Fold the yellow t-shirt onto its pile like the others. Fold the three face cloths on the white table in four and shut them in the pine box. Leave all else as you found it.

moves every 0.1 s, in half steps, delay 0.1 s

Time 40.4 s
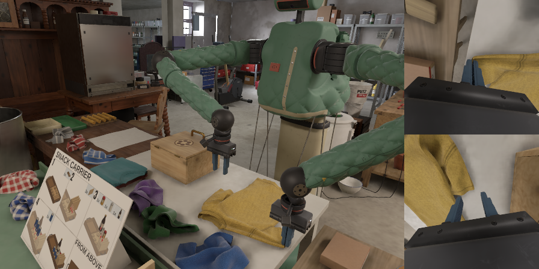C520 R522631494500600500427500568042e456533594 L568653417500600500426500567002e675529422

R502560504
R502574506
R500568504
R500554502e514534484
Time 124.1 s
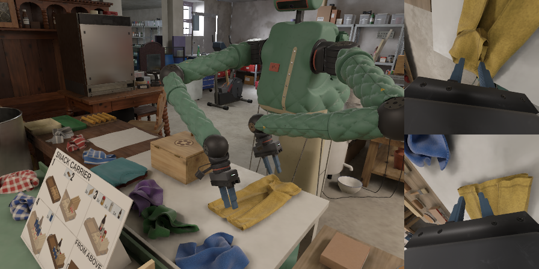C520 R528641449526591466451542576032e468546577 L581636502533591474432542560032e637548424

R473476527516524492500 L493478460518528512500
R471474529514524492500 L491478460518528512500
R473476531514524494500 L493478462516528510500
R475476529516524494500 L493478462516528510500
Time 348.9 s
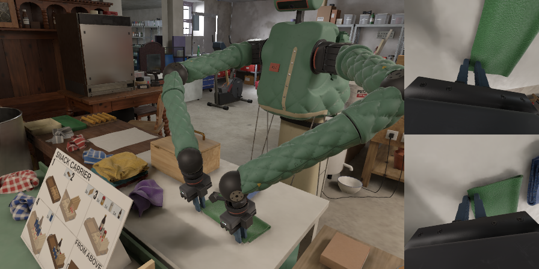C520 R502654463519597515575476561013e473544569 L535654424518597515575476562015e632530422

R500498502500500500497 L502496502500500500497
hold
L500496502500500500497
hold
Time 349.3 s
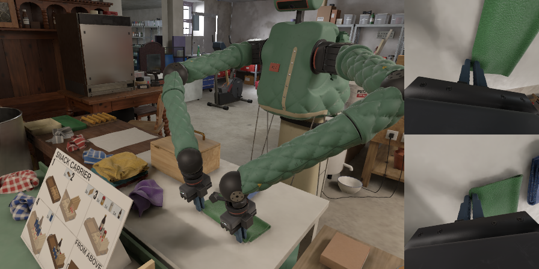C520 R502654463519597515575476561006e473544568 L535654424518597516575476561009e632530422

R500498504500500500497
hold
hold
hold
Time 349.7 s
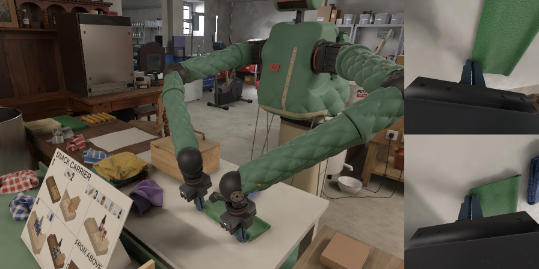C520 R502654463519597515575476561005e473544568 L535654424518597516575476561004e632530422

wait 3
R506486508504500494500 L506486508504500494500
R510474512510500488500 L512472512510500488500
R512470514512500486500 L512466512512500486500e472500507
R514470512510500488500 L512468512510500486500
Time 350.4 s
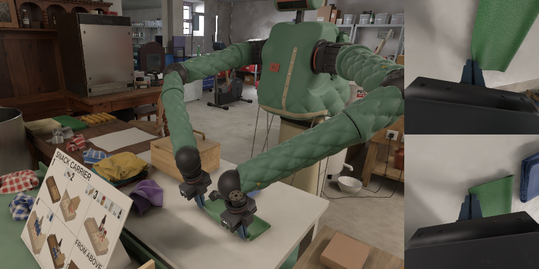C520 R504651464524595520574469560003e473544569 L536651425524595520574469560003e631530423

R510478508506500492500 L506478510506500492500
hold
hold
R500496502
hold
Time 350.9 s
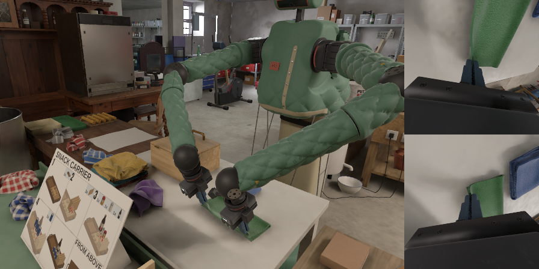C520 R505647465529593523572463559003e474543568 L537648426528593524572463559003e630528423

R502494506 L504494504
R512480512 L516480512
R524466520498500502500 L526464519498500502500
R532456521498498504500 L534456523
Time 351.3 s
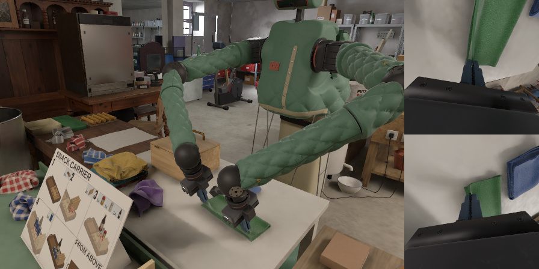C520 R507645467529593523572463559003e473542569 L540645427528593524572463559003e632527422

R530456521498498504500 L534458523498498502500
R530460523496500504500 L532460521496498504500
R528462523494500504500 L530462523494500506500
R531466525492500508500 L531464527492500510500e534478495
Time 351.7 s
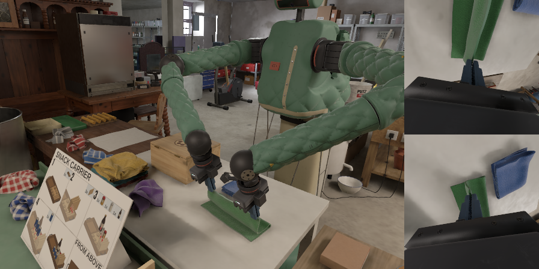C520 R514636471525595520573468560003e469535573 L547637432525594521573467560003e643522421

R531468529490500512500 L531466527490500512500
R533466529488500514500 L533466529488500514500
R533466529486500516500 L535468529486500514500
R533472529486500516500 L535472529486500516500
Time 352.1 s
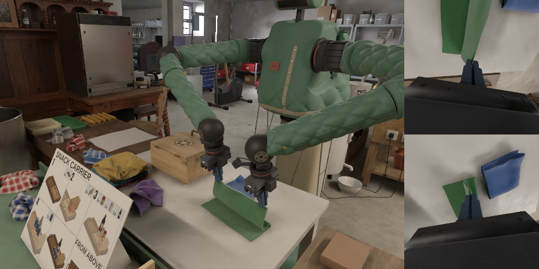C520 R520630477516598512575480563003e465526577 L554630438515598513575480563003e655517420

R533480529486500516500e500468496 L535480529488500516500
R535488531486500516500e504468494 L535488529486500516500
R533492527488500514500e506476492 L533494529488500514500
R508510510500500500500e508514490 L510510512500500500500e488506498
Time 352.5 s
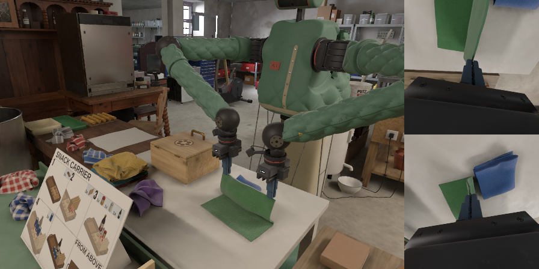C520 R528626483503600502577496564003e464516578 L561626444503600503577496564003e670515421

R484522490514500484500 L484522490514500484500
R470530481520500476500 L466528479520500476495
R470536479520500476500 L468534479520500476500
R474528479516500480500 L474528481516500480500
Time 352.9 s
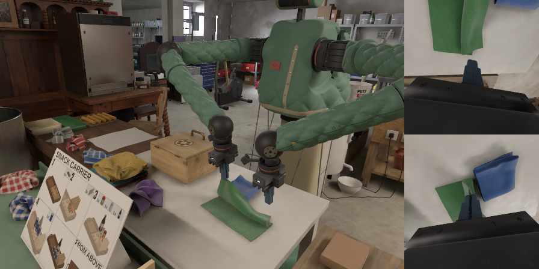C520 R525632480515598512576481563003e465522577 L558632441514598512576481563000e662516420

R480520484512500484500 L482520484514500484500
R494508496 L494506494
hold
R502494504
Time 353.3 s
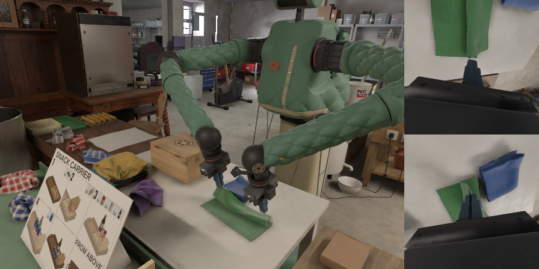C520 R521636477524595519573470561003e467531576 L554637438523595520573469561000e652520420

hold
R498500502502500500500
hold
hold
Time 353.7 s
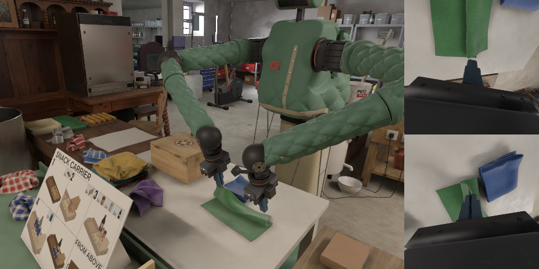C520 R521636477523595519573470561003e467531575 L554636438523595520573469561000e651520420

hold
hold
hold
hold
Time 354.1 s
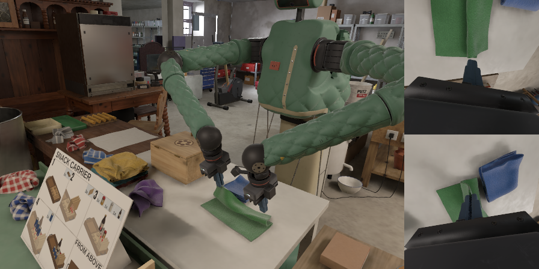C520 R521636477523595519573470561003e467531575 L554636438523595520573469561000e651520420

L502498506498498502531e492518500
L508504518490492508500
L517508534484484514500
L519504540480482518500
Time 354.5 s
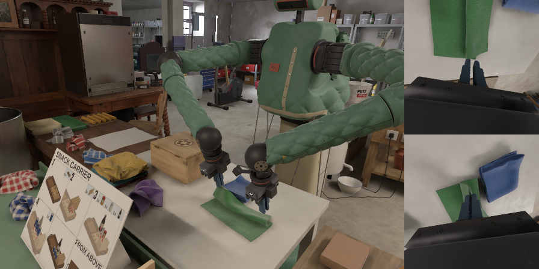C520 R521637477523595519573470561003e467532575 L555638440518597516572475565019e654521420

L521508542480482518500
R500498504 L521510542480480518500
L519514540480480518500e514510502
L517536538480480516500
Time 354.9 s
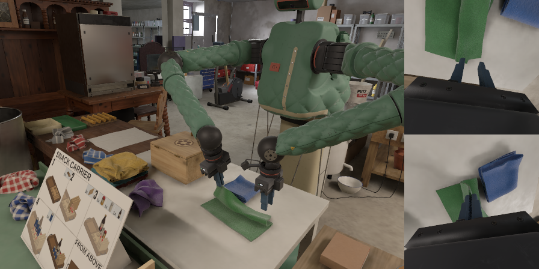C520 R521636477523595519573470561003e466532576 L560640449503600503563496577031e664521420

L515556534482480512500
L510540520490488508500
L504512508496496504500
hold
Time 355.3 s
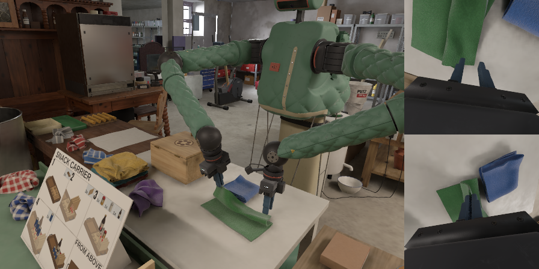C520 R521637477523595519573470561003e467532575 L562649454495600493554509584031e665526421

hold
hold
hold
L498508502
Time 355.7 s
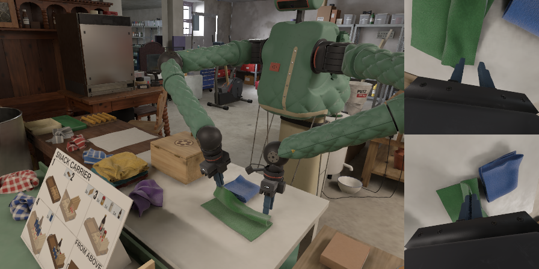C520 R521636477523595519573470561003e466532575 L562649454495600492554509584031e665526421

L496520502e482524500
L494526504e484532500
L496524504e486536502
L498512504e488526502
